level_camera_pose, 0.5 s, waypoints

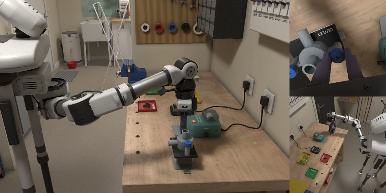R 137 478 859, 1 100 0, 11 0 99, 26. Base. Camera 597, 0 38 92, 100 1 0
R534620465501600500511500599026 B500500500

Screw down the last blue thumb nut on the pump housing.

R534620465501600500542499591015
